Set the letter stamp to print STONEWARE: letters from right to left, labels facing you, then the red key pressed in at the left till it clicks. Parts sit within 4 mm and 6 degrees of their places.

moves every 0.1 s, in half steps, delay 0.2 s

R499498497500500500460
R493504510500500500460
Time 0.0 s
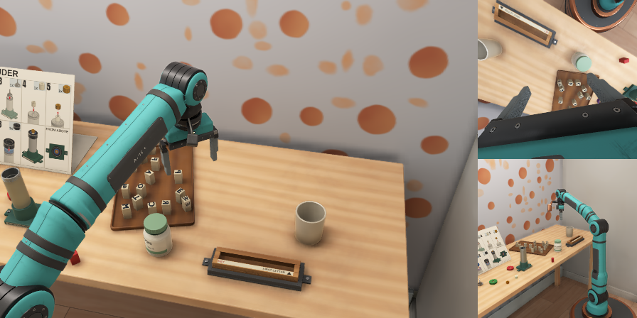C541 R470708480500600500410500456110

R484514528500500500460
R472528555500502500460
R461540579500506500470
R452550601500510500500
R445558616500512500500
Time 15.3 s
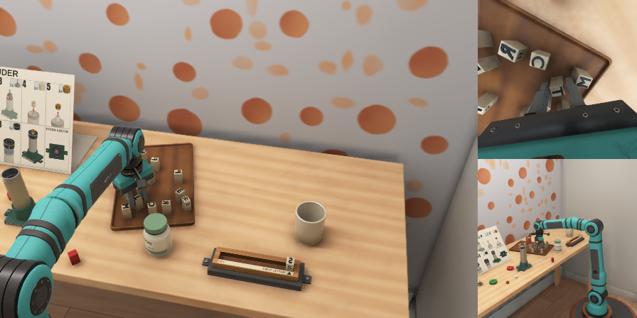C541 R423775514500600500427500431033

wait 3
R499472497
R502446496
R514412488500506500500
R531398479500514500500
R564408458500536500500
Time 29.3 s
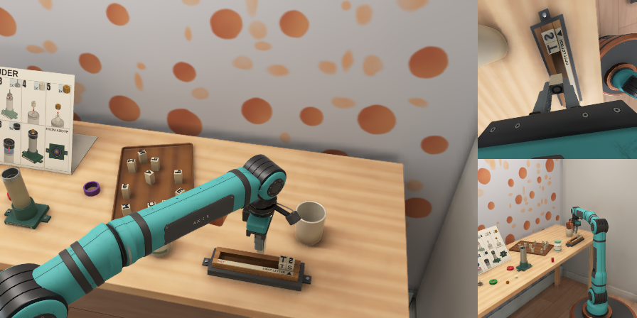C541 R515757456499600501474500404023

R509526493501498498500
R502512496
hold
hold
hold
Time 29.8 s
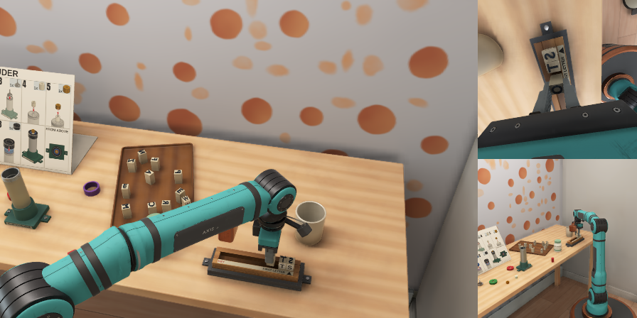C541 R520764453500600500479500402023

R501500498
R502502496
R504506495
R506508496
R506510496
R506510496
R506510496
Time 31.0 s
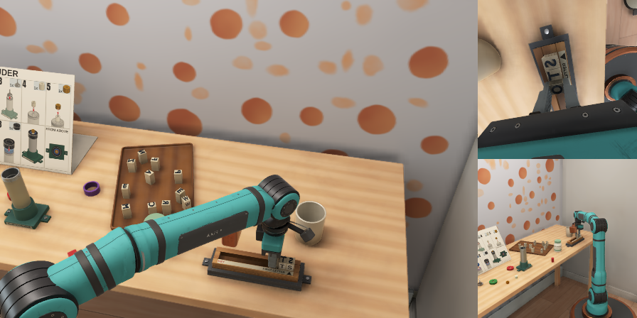C541 R522769453500600500478500402023

hold
hold
R499498497500500500511
hold
hold
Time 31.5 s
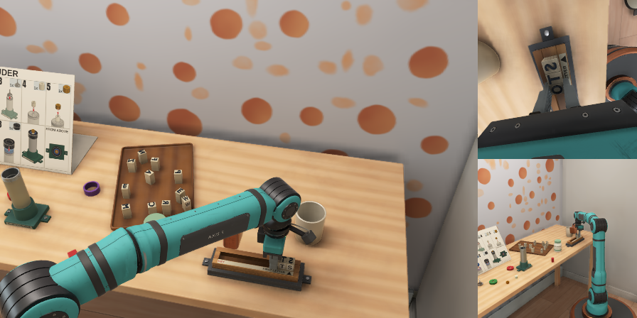C541 R523770453500600500478500402023

R499498497
hold
R499480497
R499456497
R496424500
R492398508
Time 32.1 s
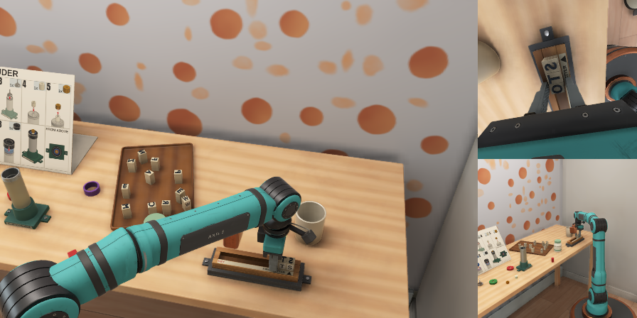C541 R523769453500600500478500402034

R468400534500502500500
R436422568500506500500
R408454597500512500500
R395476611500518500500
R393488617500524500500
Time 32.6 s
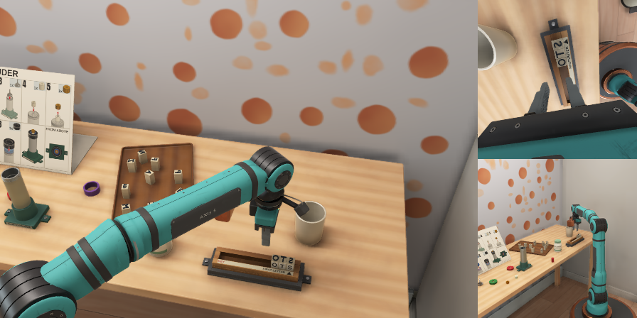C541 R516750461500600500476500403034

R393494617502526501500
R393498617502526501500
R391500616502526501500
R390500618502526501500
R390498618502526501500
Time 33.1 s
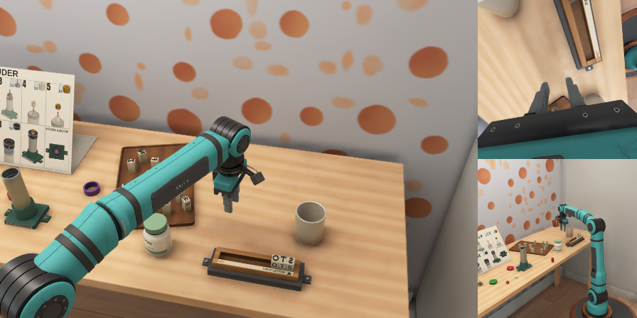C541 R492748487501600500459500409034

R391498616502526501500
R391500616502526501500
R391498616502526501500
R392500619502526501500
R392498619502526501500
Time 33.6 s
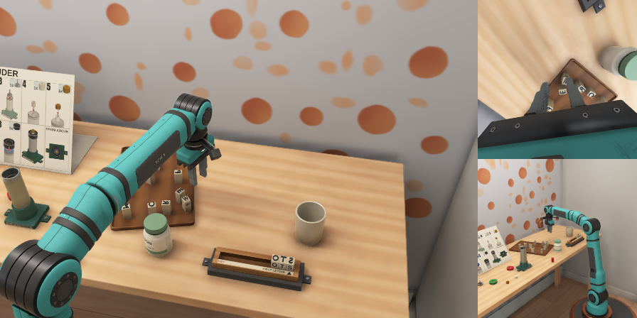C541 R468748513501600499442500419034

R392498619502526501500
R390498618502526501500
R390500618502526501500
R391504616502526501500
R393510617502526501500
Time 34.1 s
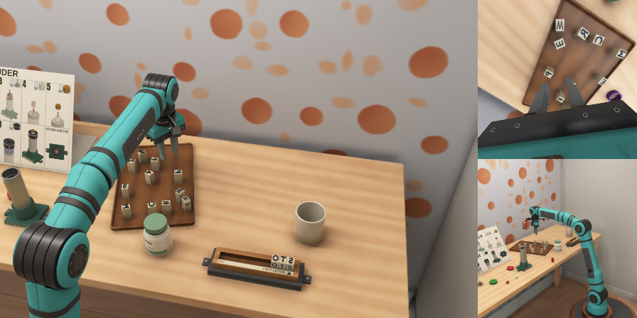C541 R444748539501600500427500432034

R399524607502520501500
R411540594502514501500
R436558568502508501500
R461570540
R482566516
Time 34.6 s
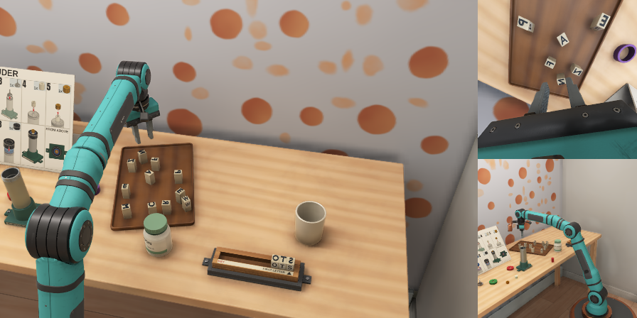C541 R421755565500600500417500445034

R494554504
R498534499
hold
hold
hold
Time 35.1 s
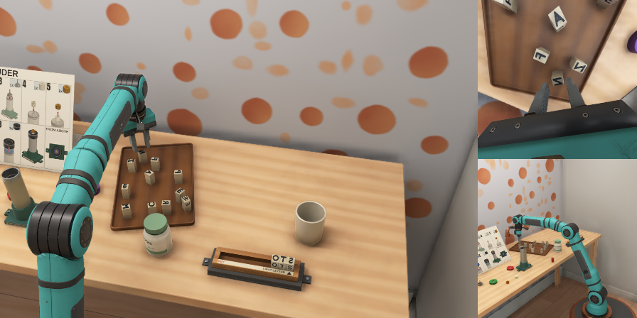C541 R419766567500600500416500445034

hold
R499510497
R499522497
R499536497
R499540497
R499532497
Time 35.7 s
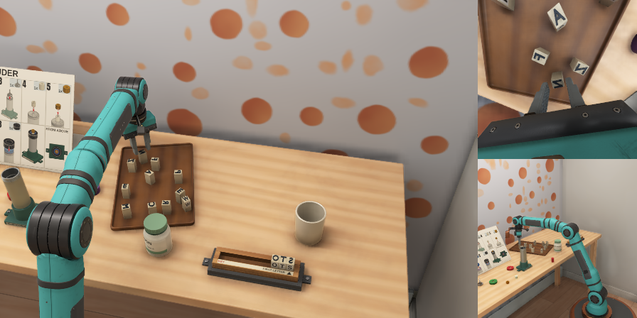C541 R419769567500600500416500445034

R499520497
hold
hold
hold
R499498497500500500467
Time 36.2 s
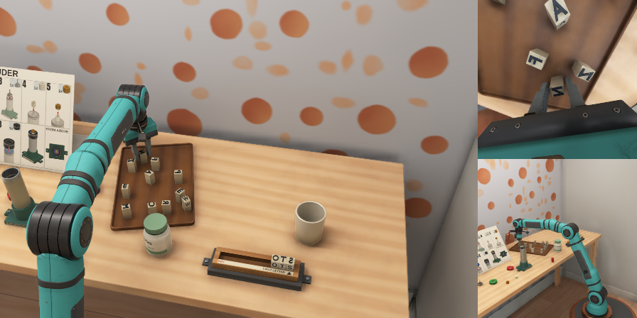C541 R419775567500600500416500445034

hold
hold
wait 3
R499474497
R500446496500502500500
R508414486500504500500
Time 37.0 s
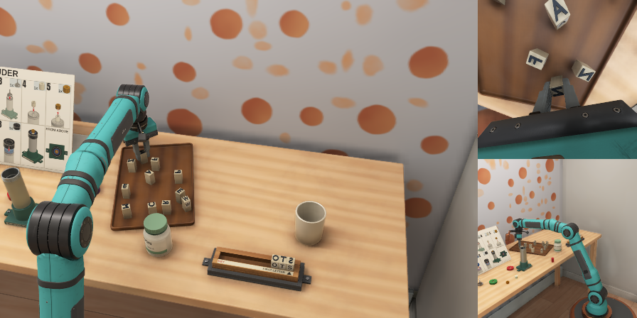C541 R419775567500600500416500445023

R522398468500508500500
R549406438500522500500
R575428408500540500500
R592454387500560500500
R599476377500572500500
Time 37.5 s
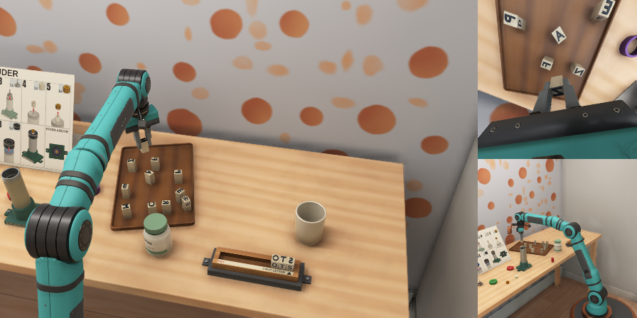C541 R424758561500600500412500453023

R600490375498578499500
R600496375498582499500
R600498375499582497500
R600498375499582497500
R600498375499582497500
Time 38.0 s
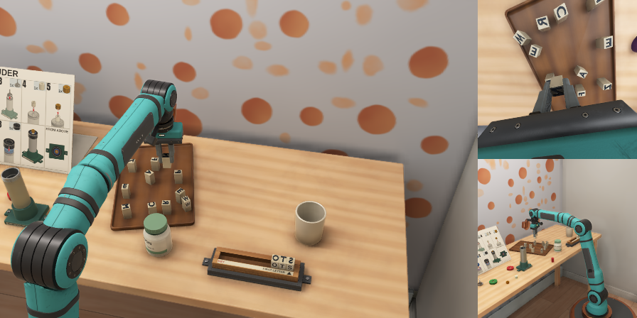C541 R449754532499600500401499514023

R602498376501582498500
R602498376501582498500
R602496374499582497500
R602498374498582499500
R602498376498582499500
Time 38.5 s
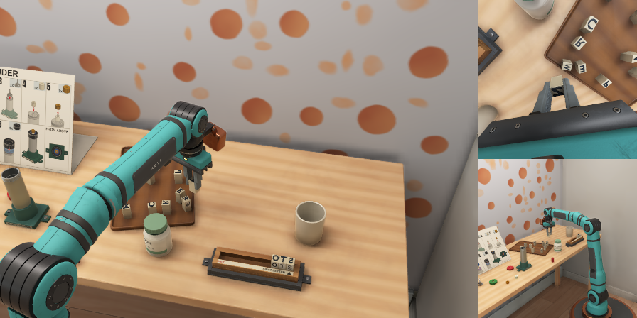C541 R469754507499600501424499565023

R602498376498582499500
R600498375499582497500
R602500376499580497500
R602502376498578499500
R596508385498566499500
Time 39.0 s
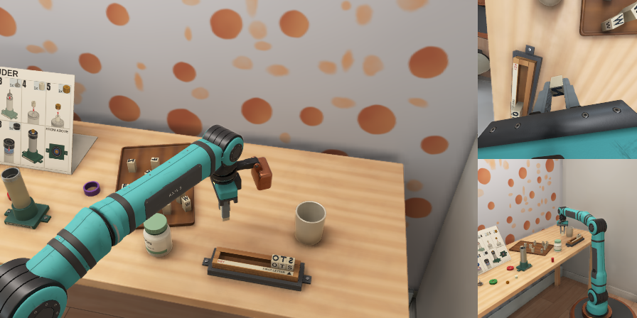C541 R491754480499600501478499598023

R588518397498550499500
R573530416499532497500
R557540438499518497500
R536544461
R520542480
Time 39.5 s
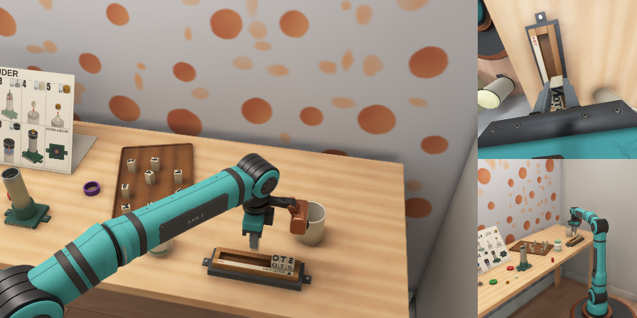C541 R511758458500600501520499598023

R508526492
R503510497500500500500
hold
R499498497
hold
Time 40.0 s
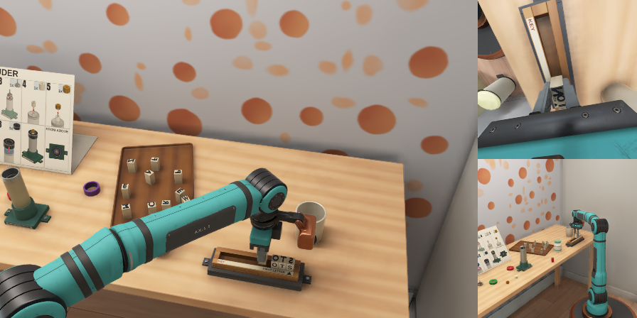C541 R515764455500600500522500598023

hold
R502502496
R503506497
R504508495
R506508496
R506508496
R506510496
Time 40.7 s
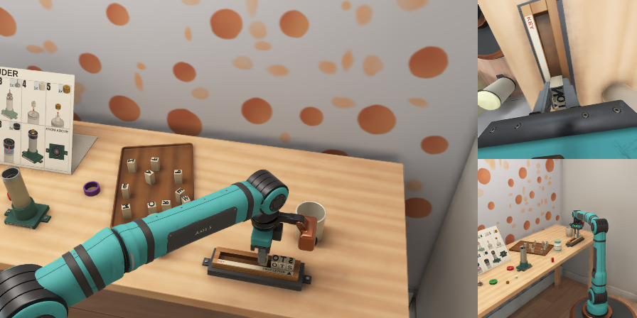C541 R515766454500600500522500598023

R504510495
R504510495
R503508497
R503508497
R503508497
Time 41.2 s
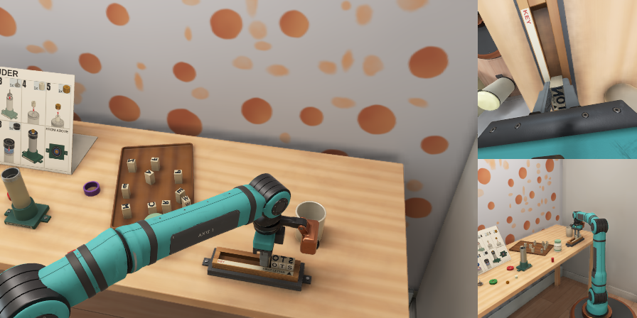C541 R517768454500600500522500598023

hold
R502502496
hold
hold
R501500498500500500511
hold
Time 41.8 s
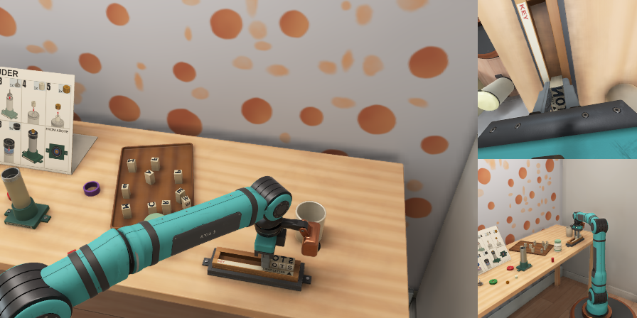C541 R517770454500600500522500598023

hold
hold
R497488497
R497466497
R493440501
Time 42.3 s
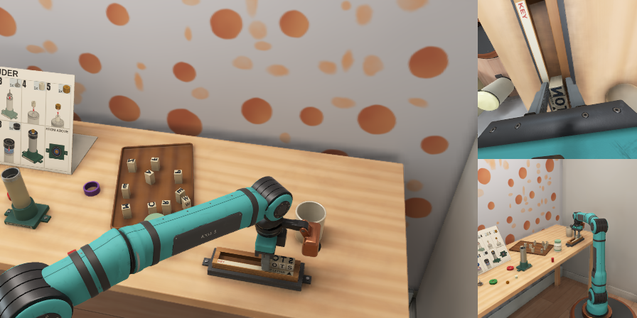C541 R518770454500600500522500598034

R474418515
R446416533500498500500
R411434560500496500500
R383462578500494500500
R368484589500492500500
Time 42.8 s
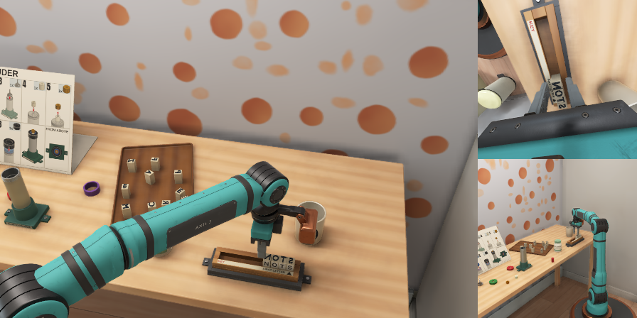C541 R514758456500600500521500598034

R363492591502490501500
R362496593502490501500
R362498593502490501500
R361500595501490503500
R362500593501488503500
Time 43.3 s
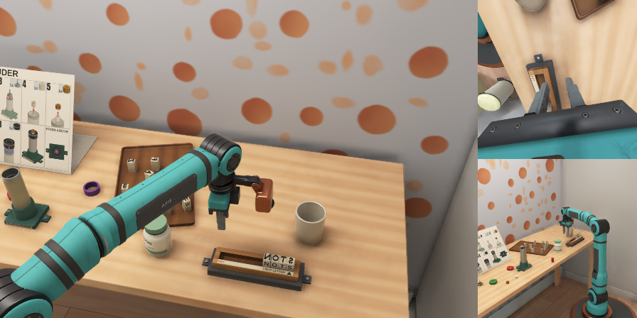C541 R486753476501600500515500599034

R362500593501488503500
R362500593502488501500
R361498595502490501500
R361498595502490501500
R361500595501490503500
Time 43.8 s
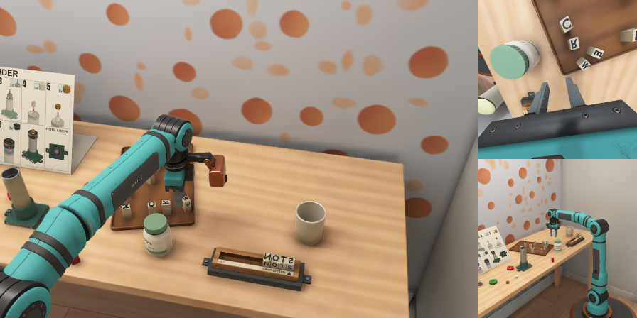C541 R455753497500600500507500600034

R363506591501490503500
R370514588501490503500
R384526576
R408542561502496501500
R436554542
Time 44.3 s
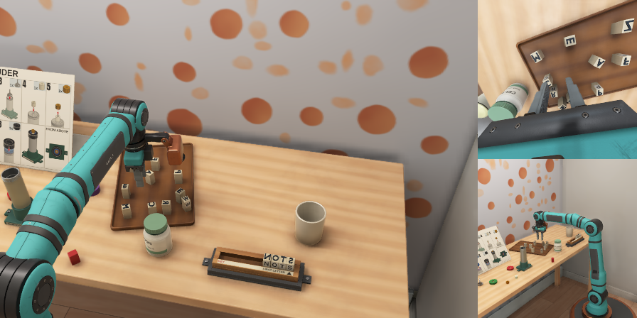C541 R425754517500600500499500600034

R466554522
R486544507
R496526498
hold
hold
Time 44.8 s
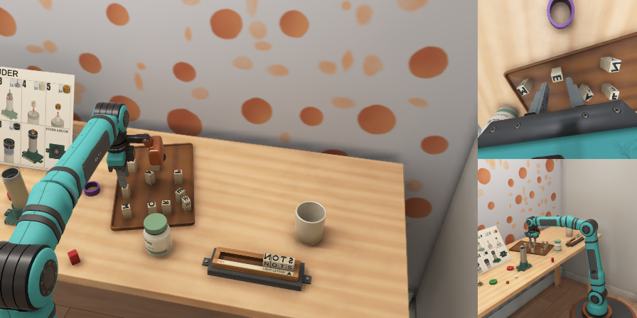C541 R412765526500600500497500600034

hold
R500508500500498500500
R500522500
R500536500
R499542497
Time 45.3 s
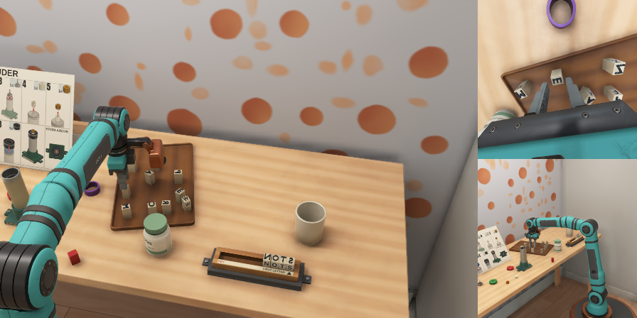C541 R412767526500600500497500600034

R499534497
R499520497
R499506497
hold
hold
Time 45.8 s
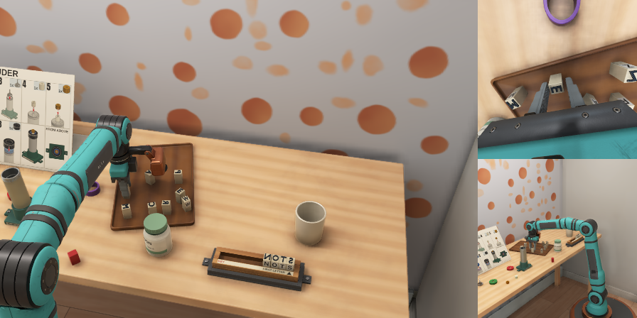C541 R412775527500600500496500600034

R499498497500500500467
hold
hold
R499496497
hold
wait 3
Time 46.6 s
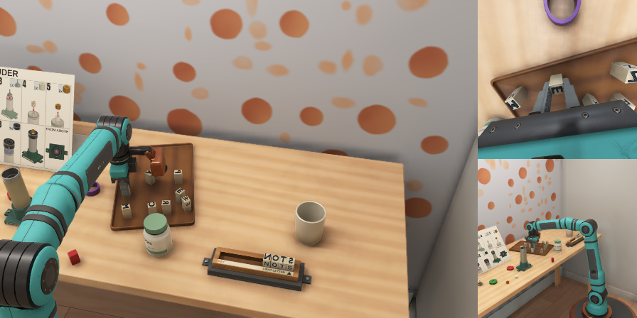C541 R412775527500600500496500600023

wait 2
R499474497
R502446494500498500500
R517416486500488500500
R536402472500474500500
R560410452500452500500
R580430436500432500500
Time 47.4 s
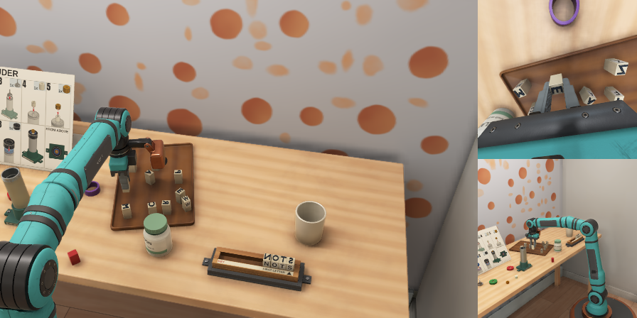C541 R414766525500600500492500600023

R592456429500418500500
R597476427500412500500
R597488427500410500500
R596494424501408498500
R596496424501408498500
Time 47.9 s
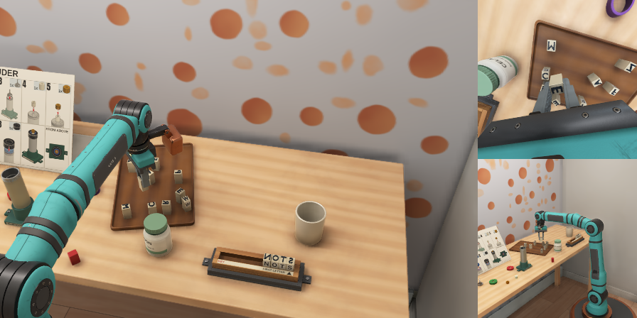C541 R432754512499600500441499581023

R596496424501408498500
R598498425500408500500
R597496427500408500500
R597498427498408499500
R598498425499408497500
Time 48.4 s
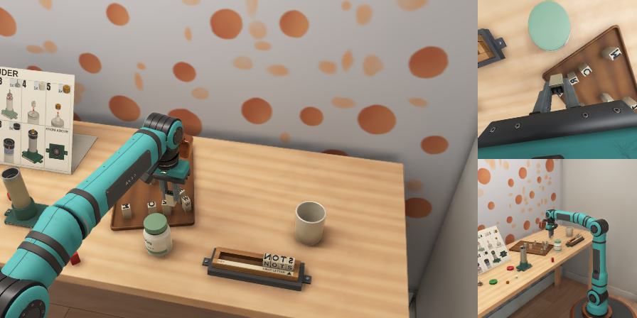C541 R454754496499600501403499522023

R598498425501408498500
R596496424500408500500
R596496424500408500500
R597498427498408499500
R597498427498408499500
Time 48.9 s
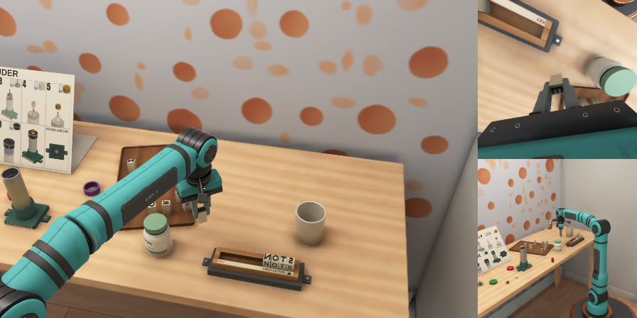C541 R476754480499600501412500453023

R597502427498410499500
R598508425500418500500
R597516427501428498500
R586528437501450498500
R569538451499470497500
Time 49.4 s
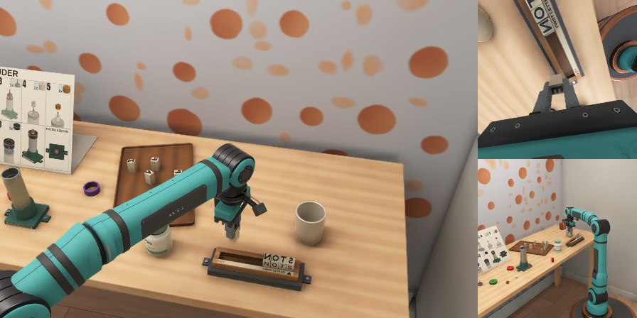C541 R498755464499600501460500408023

R544544469498486499500
R522540484
R508526492
hold
hold
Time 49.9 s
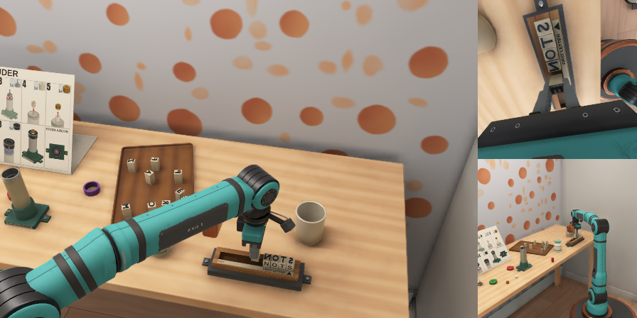C541 R510764456500600500479500402023

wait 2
R501502498
R502506496
R504508495
R506508496
R506508496
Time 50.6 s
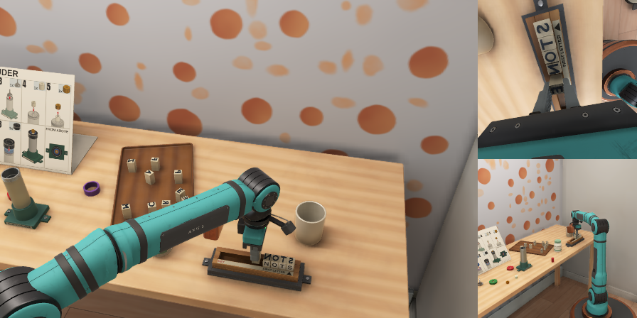C541 R510765456500600500478500402023

R506510496
R504510495
R505512498
R505512498
R505510498
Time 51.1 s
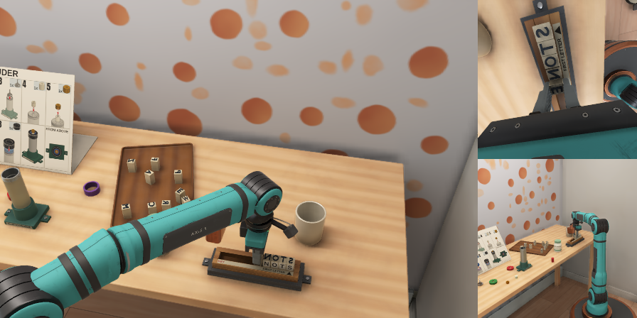C541 R512768455500600500479500402023

R504508495
R503504497
R502500496
hold
hold
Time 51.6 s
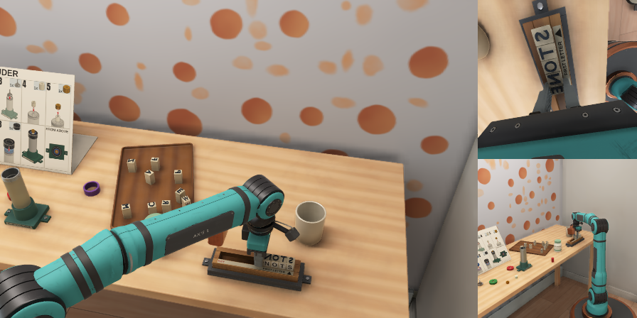C541 R513770455500600500479500402023

R499498497500500500510
R499498497500500500506
hold
hold
R499490497
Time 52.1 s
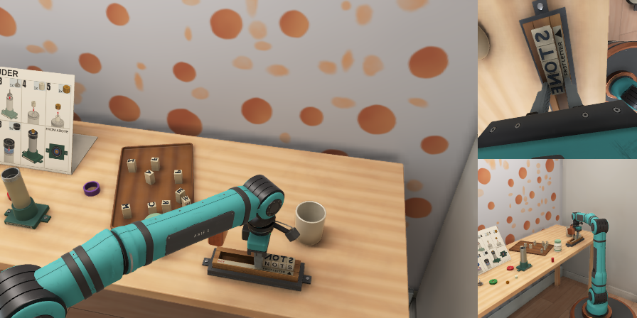C541 R513770455500600500479500402029

R499468497
R498442499
R495412502
R484400513500508500500
R463412534500528500500
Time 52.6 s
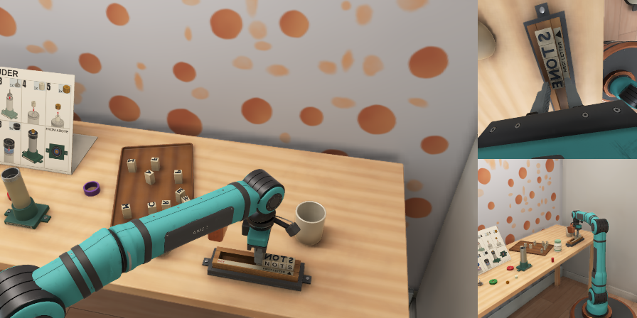C541 R513764455500600500479500402029

R443438556500550500500
R434466567500570500500
R433480569501582498500
R435490565501588498500
R435494565502590501500
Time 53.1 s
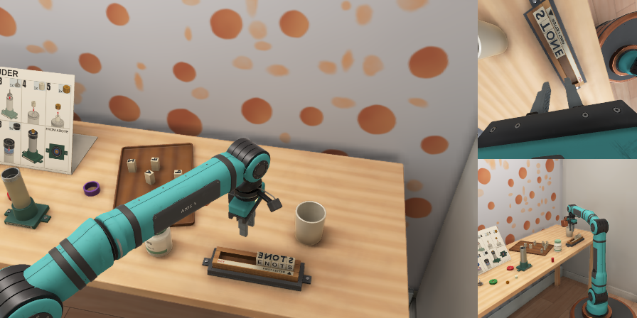C541 R503749465500600500449500414029

R435496565502590501500
R436498566502590501500
R435498565500588500500
R435498565500588500500
R435498565503590499500
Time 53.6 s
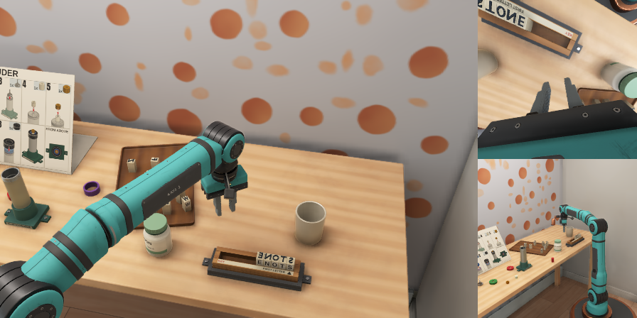C541 R489749481500600500406500467029

R435498565503590499500
R435498564503590499500
R435502565502590501500
R436508566500590500500
R436516566500588500500
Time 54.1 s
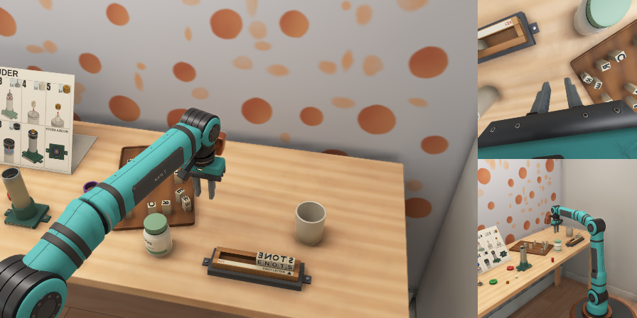C541 R475749496500600500406500534029

R437530564500582500500
R440544557502570501500
R457560540502546501500
R475566522502524501500
R491560507
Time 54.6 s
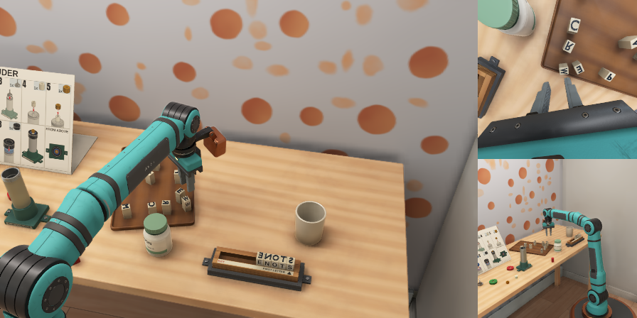C541 R461755510500600500444500583029

R496546500
R499524497
R499508497
hold
hold
